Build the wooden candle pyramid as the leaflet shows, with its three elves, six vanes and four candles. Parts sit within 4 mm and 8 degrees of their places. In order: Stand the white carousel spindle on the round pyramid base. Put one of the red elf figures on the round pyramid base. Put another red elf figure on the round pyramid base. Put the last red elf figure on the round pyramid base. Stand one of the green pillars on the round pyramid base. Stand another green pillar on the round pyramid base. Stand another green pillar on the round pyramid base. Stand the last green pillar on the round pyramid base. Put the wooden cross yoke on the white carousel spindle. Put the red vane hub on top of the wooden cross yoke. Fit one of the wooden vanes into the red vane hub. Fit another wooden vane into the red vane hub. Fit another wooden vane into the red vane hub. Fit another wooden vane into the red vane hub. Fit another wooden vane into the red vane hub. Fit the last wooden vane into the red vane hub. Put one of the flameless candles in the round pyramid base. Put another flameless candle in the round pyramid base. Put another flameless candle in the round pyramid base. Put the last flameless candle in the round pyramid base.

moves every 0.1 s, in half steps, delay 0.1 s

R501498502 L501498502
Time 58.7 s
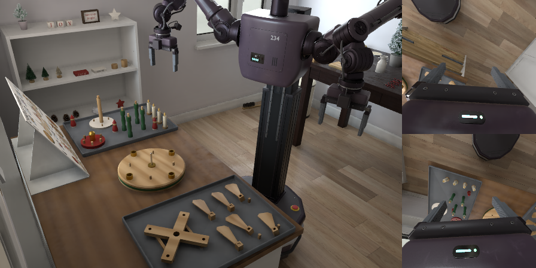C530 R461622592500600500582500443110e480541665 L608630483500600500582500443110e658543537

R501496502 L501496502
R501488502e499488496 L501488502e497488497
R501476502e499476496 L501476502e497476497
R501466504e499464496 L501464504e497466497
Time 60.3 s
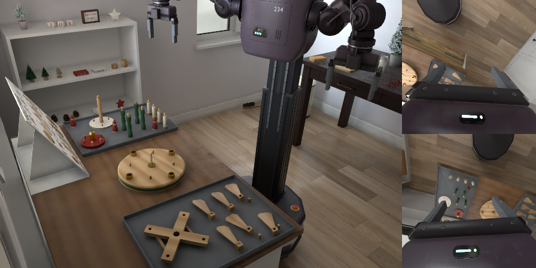C530 R461591592500600500582500443110e480511665 L608599483500600500582500443110e658513538

R503460503e499460496 L503462501e497460497
R503460503e499460496 L501460504e497460497
R501460502e500458496 L501458504e497460497
R501460502e500458494 L501458502e497460497
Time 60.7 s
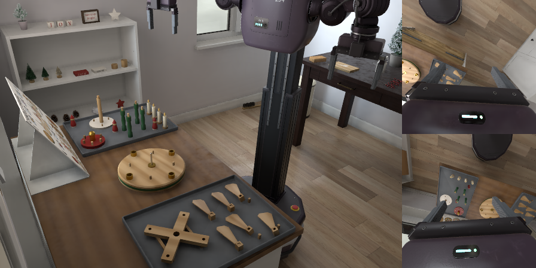C530 R461583592500600500582500443110e480505665 L608591483500600500582500443110e658506538

R501462502e498460494 L501460502e496460495
R501468502e494462496 L501468502e498462494
R501480504e494472496 L501480504e497472493
R501490504 L501490504
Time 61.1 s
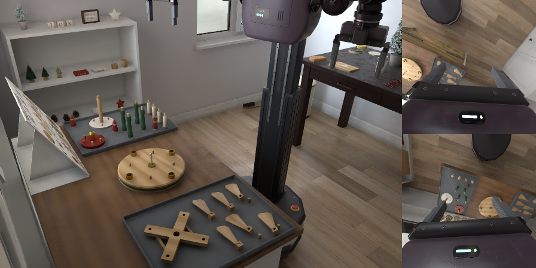C530 R461576592500600500582500443110e480495665 L608583483500600500582500443110e658496537

hold
L501498502
hold
hold
hold
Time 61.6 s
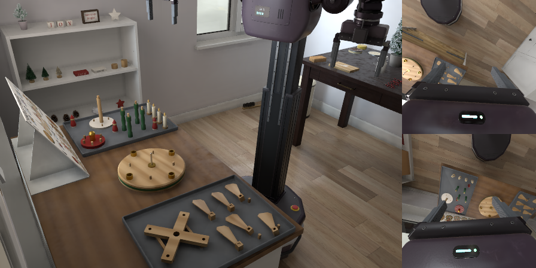C530 R461575592500600500582500443110e480494665 L608583483500600500582500443110e658496537

B504501497
B510504492
B518507486
B526509480
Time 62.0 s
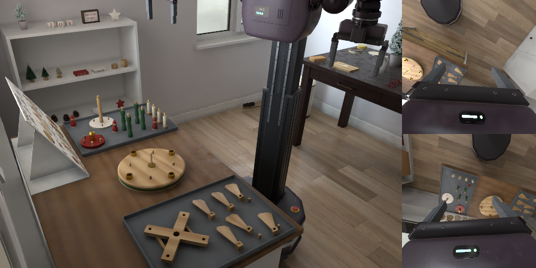C530 R459575592500600500581500441110e480494663 L603583479500600500581500441110e655496531

B533510474
B539512470
B543514467
B547515464
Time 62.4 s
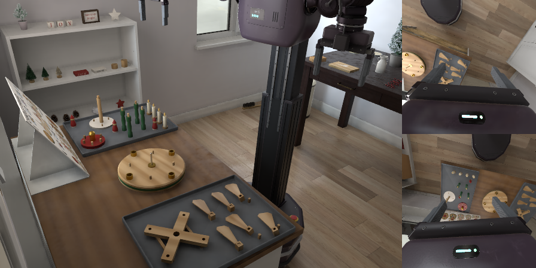C530 R451576585500600500575500434110e478494655 L584583460500600500575500434110e640496508

B549515462
B550515462
B549515462
B547515463
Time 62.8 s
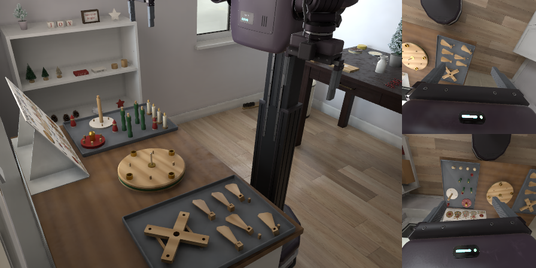C530 R440575579500600500567500426110e475494646 L557583439500600500567500426110e619496480

B544514466
B540513469
B534511473
B528509478
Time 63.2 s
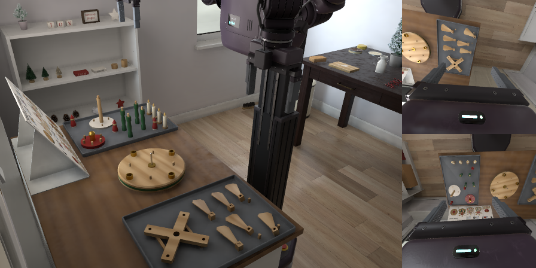C530 R431575576500600500560500420110e473494640 L536584425500600500560500420110e604496464

B521507484
B513505490
B505502495
hold
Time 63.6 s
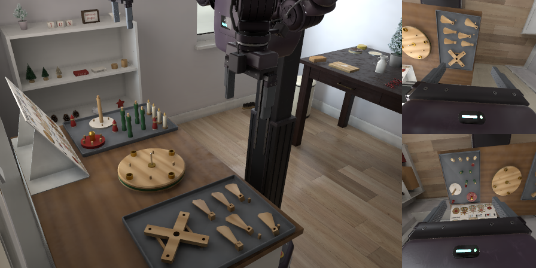C530 R427576574500600500556500417110e471495637 L524583420500600500556500417110e592496453

hold
hold
hold
hold
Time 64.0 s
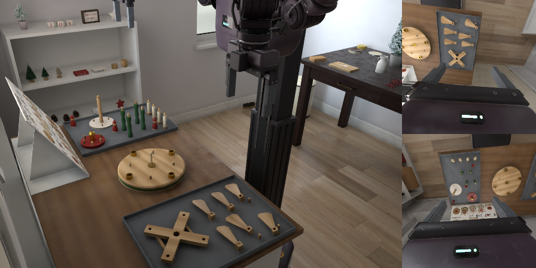C530 R428575576500600500556500417110e471494637 L525583421500600500556500417110e592496453

hold
hold
hold
hold
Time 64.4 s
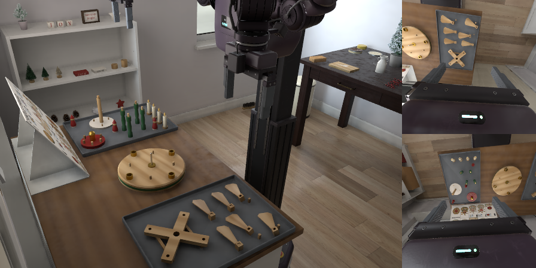C530 R427575575500600500556500417110e471494636 L524583420500600500556500417110e591496453

R500498504
R488498509496502501500
R476496516493504503500
R465496526489506506500
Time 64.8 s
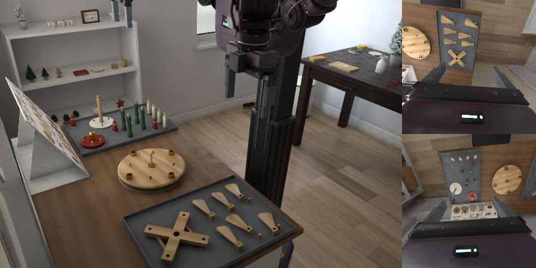C530 R424575576499600497555498417110e471496638 L525583420500600500556500417110e592496453

R455498539486508508500
R448500550482508509500
R443508558482510509500
R441520563482510509500
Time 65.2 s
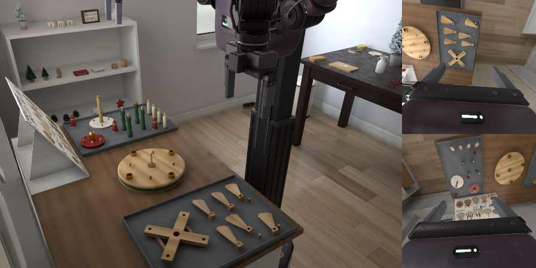C530 R412576586493599485550490414110e473505648 L525583420500600500556500417110e592496453

R441534565482508509500e496570546
R444550562484508508500e490582542
R450568555487504505500e485588534
R457584544491500504500e479592523
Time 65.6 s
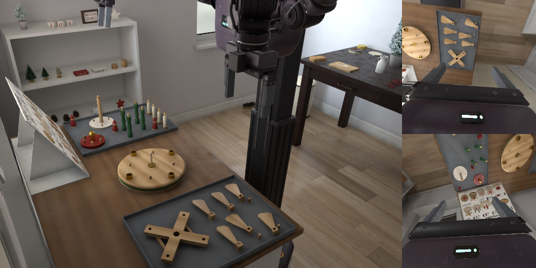C530 R399587599487595472546481413110e471522658 L525583421500600500556500417110e591496453

R463598527492496501500e473594513
R473606508496490500500e466592500
R481608488500484500500e456590487
R485606471504480500500e453584473
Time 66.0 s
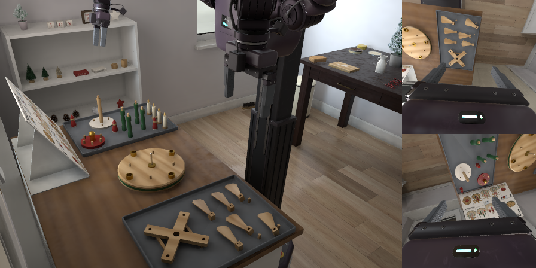C530 R392610602490594467553477418110e464542658 L524583421500600500556500417110e591496453

R491598459508476499500e450574463
R492588452511472500500e450564453
R490572446512470504500e450548448
R496562450514470503500e454536447
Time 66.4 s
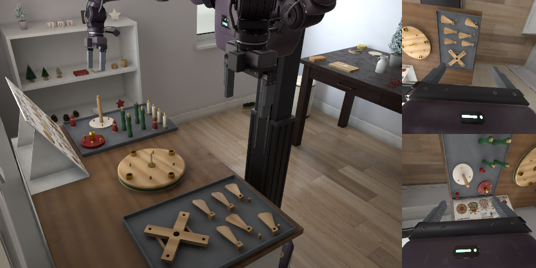C530 R389630591496596473569483429110e454556649 L524583420500600500556500417110e592496453

R495546453515472505500e459526447
R493534460513474506500e464518451
R492524469513478506500e470514456
R495516474510482505500e475506462
